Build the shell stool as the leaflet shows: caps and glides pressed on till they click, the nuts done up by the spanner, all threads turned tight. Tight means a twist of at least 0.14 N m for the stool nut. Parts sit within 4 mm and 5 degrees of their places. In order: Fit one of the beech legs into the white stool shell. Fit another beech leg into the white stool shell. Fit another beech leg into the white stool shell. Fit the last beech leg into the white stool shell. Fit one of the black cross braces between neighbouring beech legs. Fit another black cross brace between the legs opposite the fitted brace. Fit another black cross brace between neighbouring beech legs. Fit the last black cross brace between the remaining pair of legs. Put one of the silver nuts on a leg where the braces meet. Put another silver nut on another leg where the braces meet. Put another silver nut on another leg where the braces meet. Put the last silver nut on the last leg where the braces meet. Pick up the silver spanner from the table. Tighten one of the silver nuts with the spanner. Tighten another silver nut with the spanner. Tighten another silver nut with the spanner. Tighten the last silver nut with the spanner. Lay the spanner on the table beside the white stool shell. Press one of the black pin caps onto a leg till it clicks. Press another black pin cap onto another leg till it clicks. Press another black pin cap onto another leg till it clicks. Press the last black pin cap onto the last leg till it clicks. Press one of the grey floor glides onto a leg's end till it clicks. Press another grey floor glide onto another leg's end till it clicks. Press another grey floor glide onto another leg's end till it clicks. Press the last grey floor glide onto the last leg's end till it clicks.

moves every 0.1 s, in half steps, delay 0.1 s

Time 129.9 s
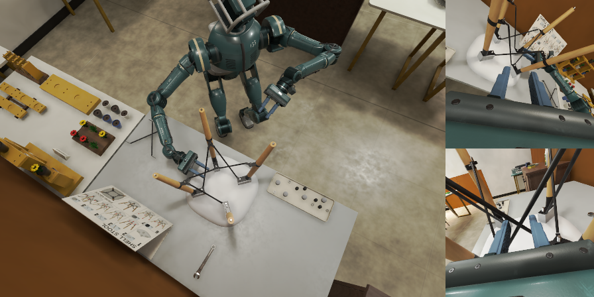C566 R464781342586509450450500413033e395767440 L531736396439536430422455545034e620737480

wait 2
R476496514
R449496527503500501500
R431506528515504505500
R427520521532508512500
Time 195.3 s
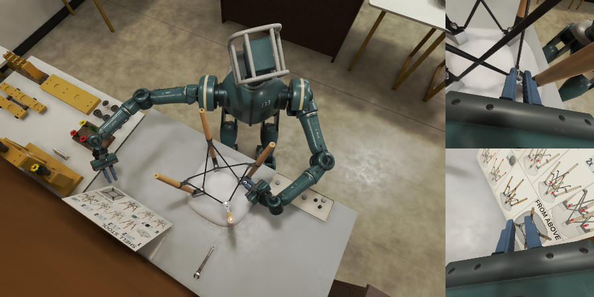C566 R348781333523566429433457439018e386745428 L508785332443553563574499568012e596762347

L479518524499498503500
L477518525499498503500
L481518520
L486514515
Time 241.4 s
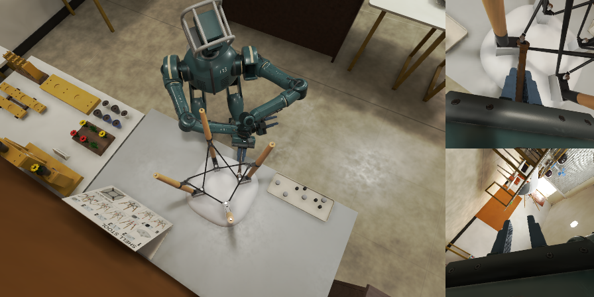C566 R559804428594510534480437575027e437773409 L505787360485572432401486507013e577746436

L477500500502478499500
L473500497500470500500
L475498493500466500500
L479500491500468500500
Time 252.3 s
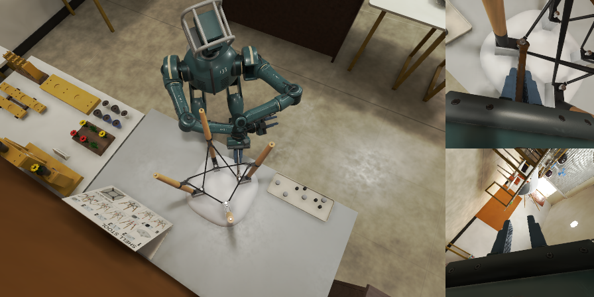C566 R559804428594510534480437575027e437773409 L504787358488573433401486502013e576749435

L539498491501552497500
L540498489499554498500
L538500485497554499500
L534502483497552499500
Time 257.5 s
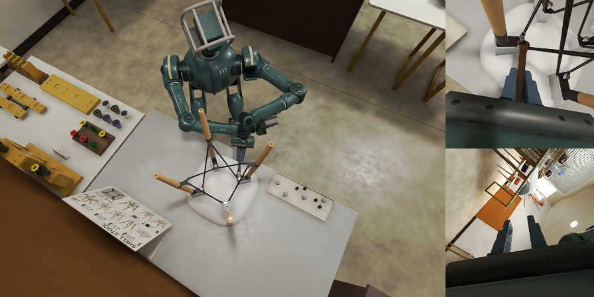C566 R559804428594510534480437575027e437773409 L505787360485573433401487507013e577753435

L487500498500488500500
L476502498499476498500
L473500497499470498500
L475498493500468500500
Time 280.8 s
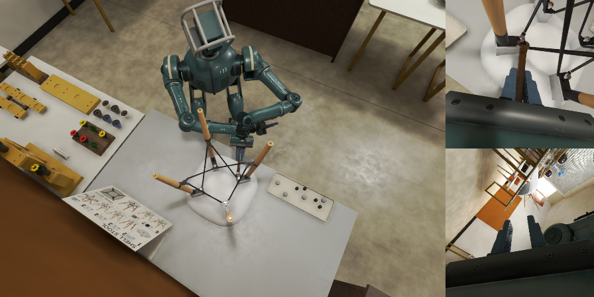C566 R559804428594510534480437575027e437773409 L504787360488573432401488505013e572769431

L468502497499466498500
L474502494499466498500
L479500491500470500500
L483500491499474503500
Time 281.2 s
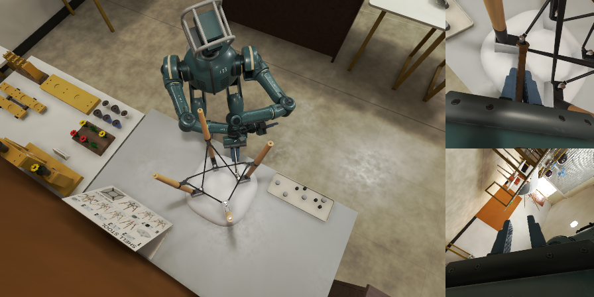C566 R559804428594510534480437575027e437773409 L498788359506573431403488480013e560768423

L492500493498484501500
L500500493500494500500
L509500495500506500500
L517500502500520500500
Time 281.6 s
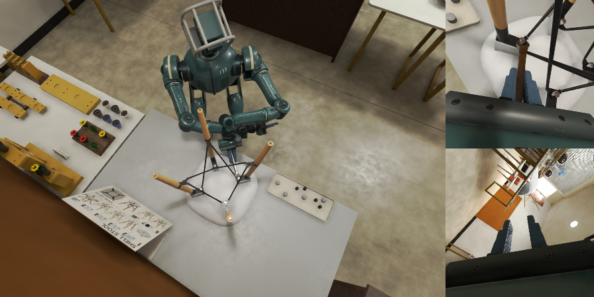C566 R559804428594510534480437575027e437773409 L497788357512573432405488470013e558768422

L528498505500536500500
L537498504501546502500
L538498501500550500500
L540500498499552498500
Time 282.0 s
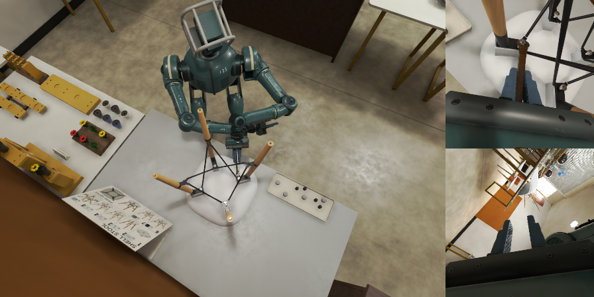C566 R559804428594510534480437575027e437773409 L503787358490572432401486500013e573770432

L540500493499554498500
L540500489499554498500
L535500485499552498500
L533500481499552498500
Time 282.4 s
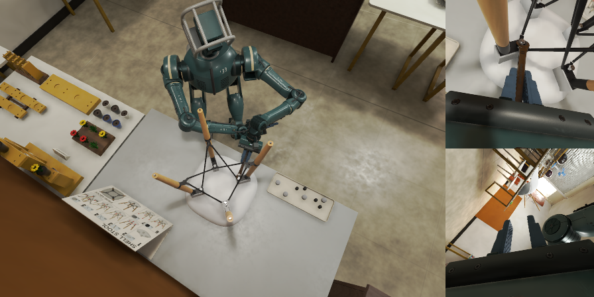C566 R559804428594510534480437575027e437773409 L512787356462572442410486542013e582771440

L532502479498552497500
L526502481498546497500
L517502497496524498500
L507500512499502498500
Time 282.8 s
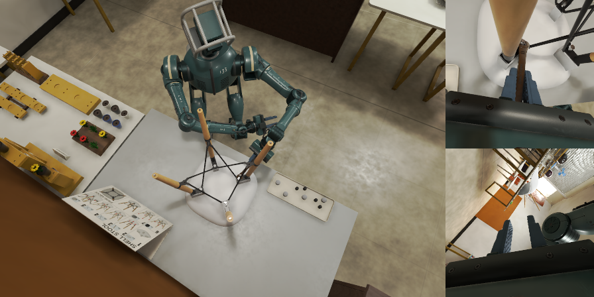C566 R559804428594510534480437575027e437773409 L518787352444572459431487571013e581772439

L491496524499474498500
L473498529499452498500
L461496529501440497500e500500500
L455496521502436499500e476504475
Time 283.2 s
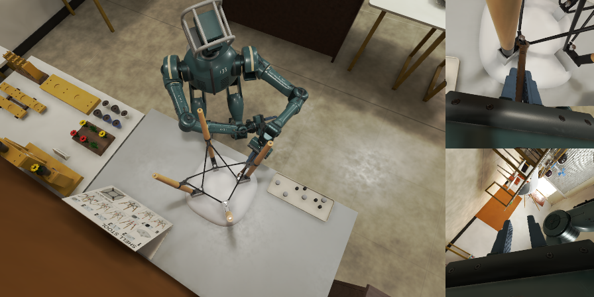C566 R559804428594510534480437575027e437773409 L515787358457573447416489553013e583771441

L450500513498434501500e460502458
L455502505498438501500
L470502501498458501500
L487500498500482500500
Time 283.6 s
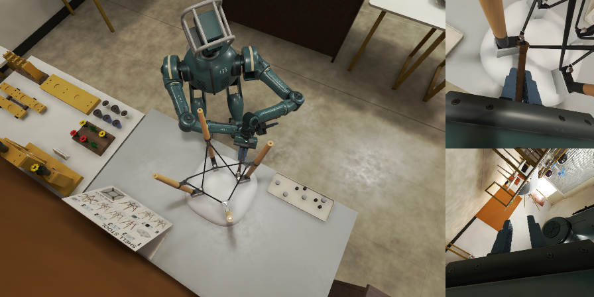C566 R559804428594510534480437575027e437773409 L504787360484572433401488510013e574771432

hold
hold
L491500501500490500500
L478500499500478500500
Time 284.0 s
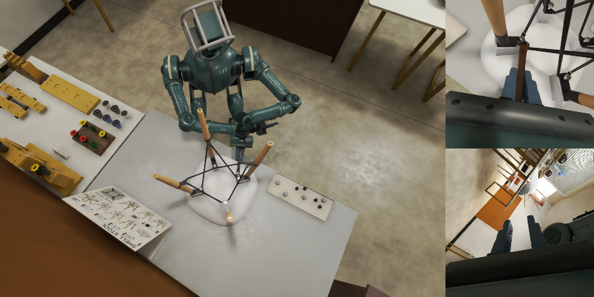C566 R559804428594510534480437575027e437773409 L503788360489573432401488503013e572771431

L473500497499470498500
L476500495500468500500
L479500491500470500500
L483500491500474500500
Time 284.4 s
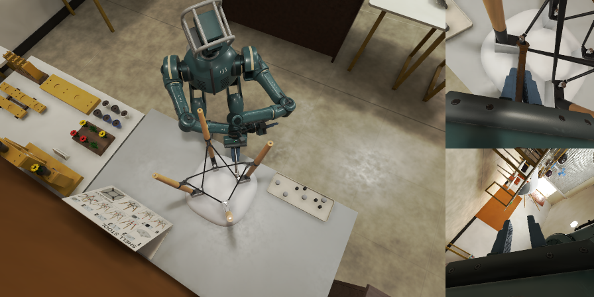C566 R559804428594510534480437575027e437773409 L498788359504573431402488482013e561770424

L491498492500482500500
L499500494
L510502497498508501500
L519500501498520501500
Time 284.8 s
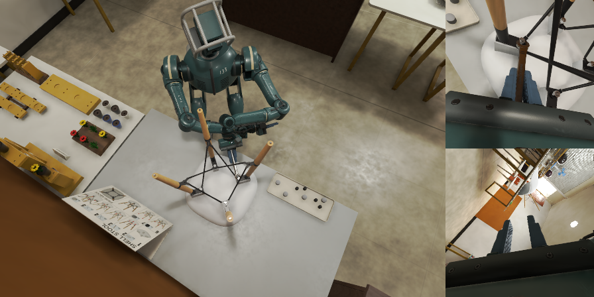C566 R559804428594510534480437575027e437773409 L497788358511573432405488472013e558769422

L527498503500534500500
L534498503500544500500
L538498501500550500500
L540498498499552498500
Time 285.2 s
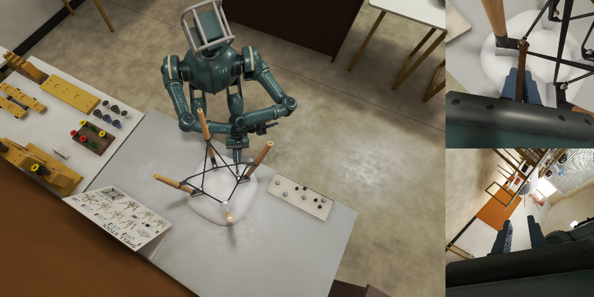C566 R559804428594510534480437575027e437773409 L503787358490572432401487501013e573771432

L540498493499552498500
L537500488499552498500
L535500485499552498500
L534500483498552497500
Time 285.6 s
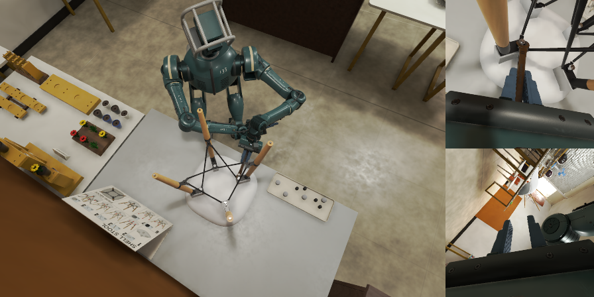C566 R559804428594510534480437575027e437773409 L512787356462572442410487542013e581772440

L530502480498550497500
L524502482499544498500
L518502495497526499500
L507500512498502497500
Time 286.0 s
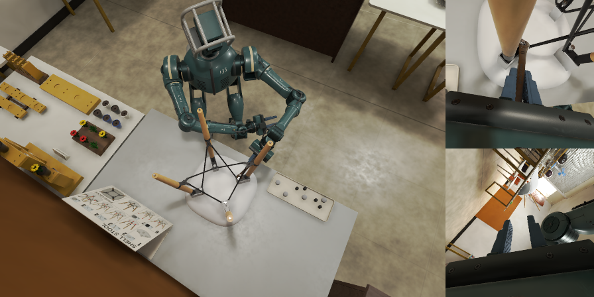C566 R559804428594510534480437575027e437773409 L518787352444572459431487571013e580773438

L492498526499474498500
L473496529499452498500
L460498530501438497500e500500500
L453496522502432499500e477508476
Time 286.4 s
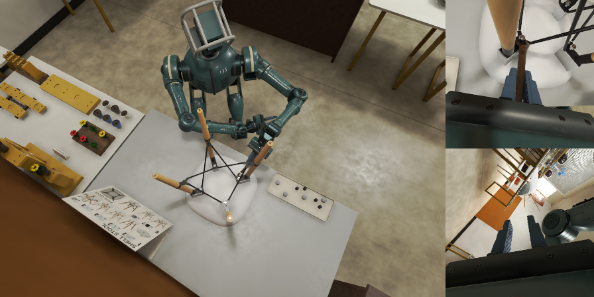C566 R559804428594510534480437575027e437773409 L514787358457573446416489552013e583772441

L451500512500434500500e457508458
L456502504498440501500
L470500501498460501500
hold
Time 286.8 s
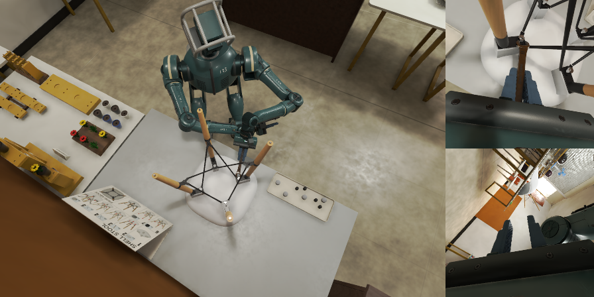C566 R559804428594510534480437575027e437773409 L504788360485572433401488510013e573773432

hold
L502500499
L497500499500498500500
hold
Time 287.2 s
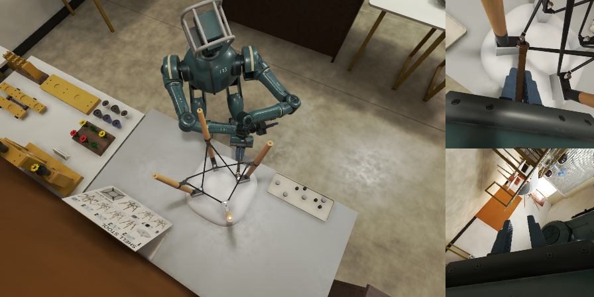C566 R559804428594510534480437575027e437773409 L504787360487572432401488506013e572773432

L497500499500496500500
L488500500500486500500
L476500498500474500500
L472500495499468498500
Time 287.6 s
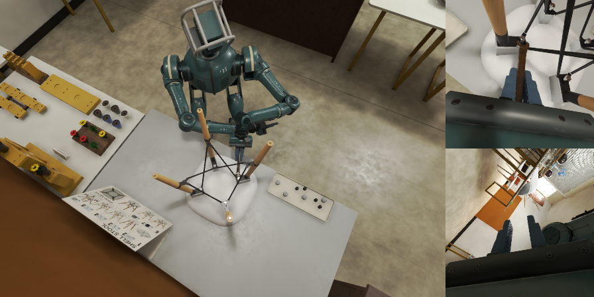C566 R559804428594510534480437575027e437773409 L502788360492573432401488498013e568773428

L475500493499468498500
L480500493498472501500
L486500492498478501500
L492500491500486500500
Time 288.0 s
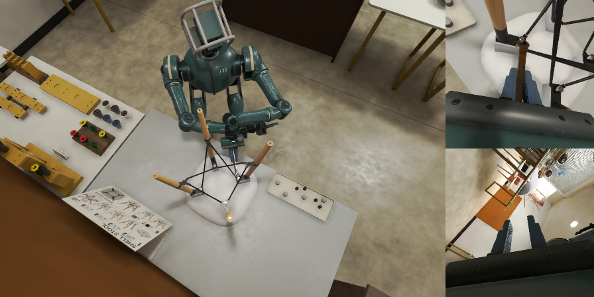C566 R559804428594510534480437575027e437773409 L497788359509572431404488475013e557772422

L503500494501498502500
L513500499498512501500
L522500501498524501500
L530500504500538500500
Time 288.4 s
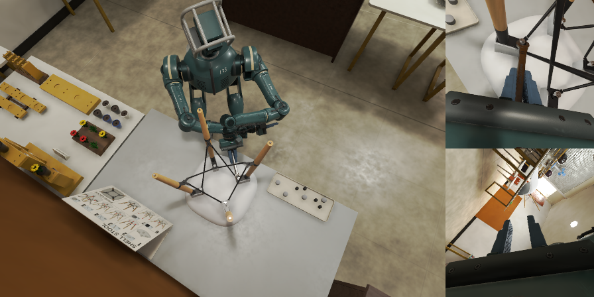C566 R559804428594510534480437575027e437773409 L498788358507572431403488477013e561772424

L536498502502546499500
L539498500502550499500
L539498496499552498500
L539498491499552498500
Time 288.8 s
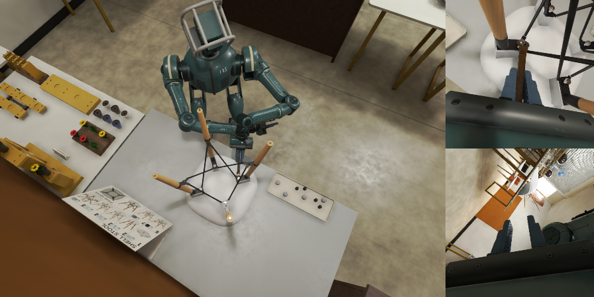C566 R559804428594510534480437575027e437773409 L506787358481573434402487515013e576773435

L537500488499552498500
L535500485499552498500
L533500481499550498500
L528502481498548497500
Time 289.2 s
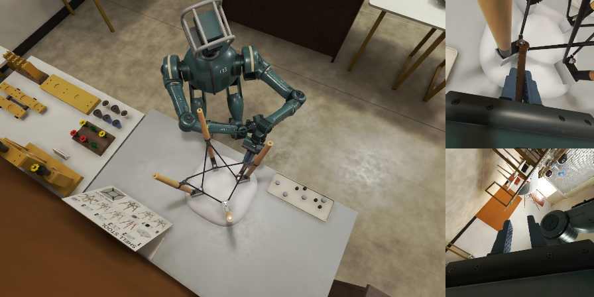C566 R559804428594510534480437575027e437773409 L514787355455573448417487554013e581774439

L524502486496540498500
L514502501
L504500514499494498500
L487496526499468498500
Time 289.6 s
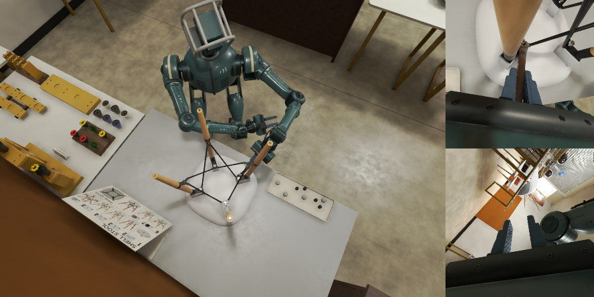C566 R559804428594510534480437575027e437773409 L518788354445572458430488571013e581774440

L469496530501446497500
L456496528502434499500e490508490
L447498521500430500500e464514465
L450502510498434501500
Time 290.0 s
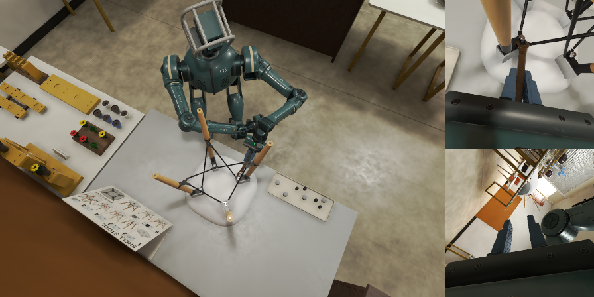C566 R559804428594510534480437575027e437773409 L511787360467573440408489537013e579775438

L462500501498446501500
L479502500498470501500
L493500500500490500500
hold
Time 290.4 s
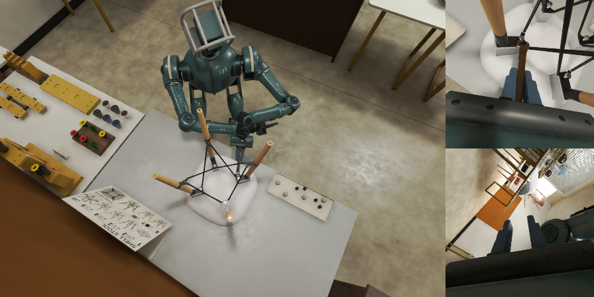C566 R559804428594510534480437575027e437773409 L504788360488572432401488506013e572775431

hold
L492500498500492500500
L485500497500484500500
L477500497499474498500
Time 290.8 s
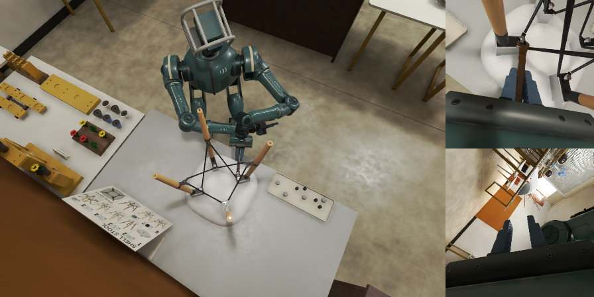C566 R559804428594510534480437575027e437773409 L502788360491573432401488501013e569774429

L474500494499468498500
L478500494498470501500
L484498493499476503500
L492502493498486501500
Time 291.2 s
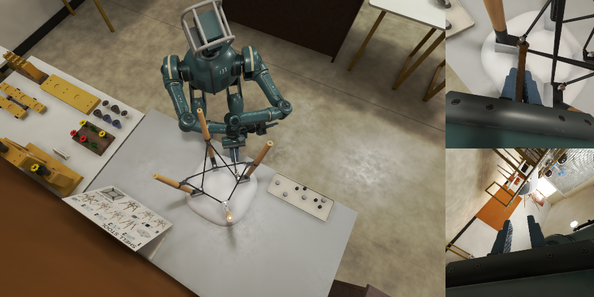C566 R559804428594510534480437575027e437773409 L498788359507572431403488479013e558773423

L499500491500494500500
L509500495500506500500
L516498500500520500500
L527498503500534500500
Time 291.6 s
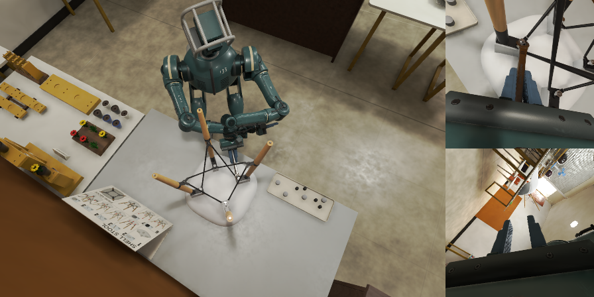C566 R559804428594510534480437575027e437773409 L498788358507572431403489478013e560774424

L534498503501544502500
L536500502500548500500
L537500497499550498500
L537500492501550497500
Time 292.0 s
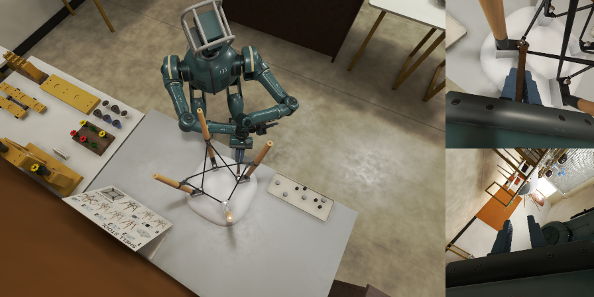C566 R559804428594510534480437575027e437773409 L505788358482572433402487513013e575775434

L537498488501552497500
L535500485499550498500
L534502483497550499500
L530504480497548499500
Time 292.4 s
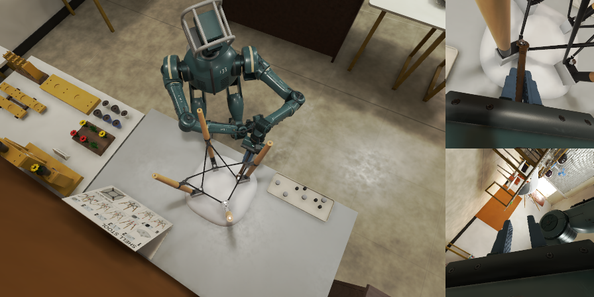C566 R559804428594510534480437575027e437773409 L513787355456573447415487551013e580775439

L525502483499542498500
L516500495498524497500
L507500512498502497500
L491496524499474498500
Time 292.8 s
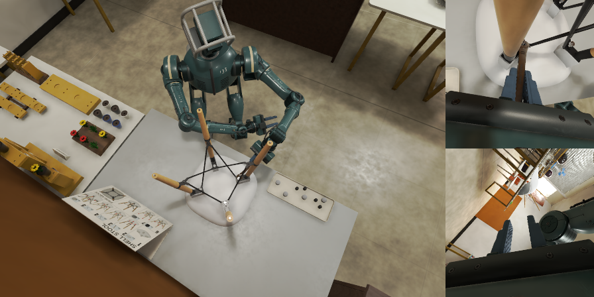C566 R559804428594510534480437575027e437773409 L518788353445572459431488571013e580775439

L476496530500452500500
L460498530501438497500e500500500
L448498523501430497500e475500473
L447500512498432501500e453500453
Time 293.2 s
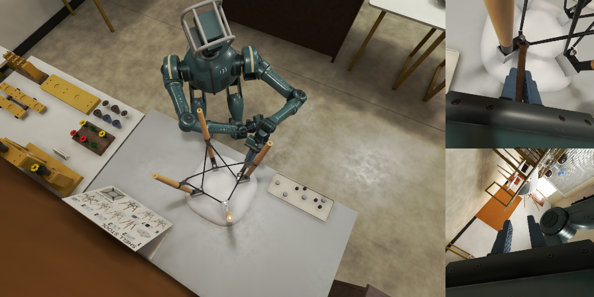C566 R559804428594510534480437575027e437773409 L511787359465573441409489540013e580775439

L455500503498440501500
L474502499498462501500
hold
L500498500501498502500
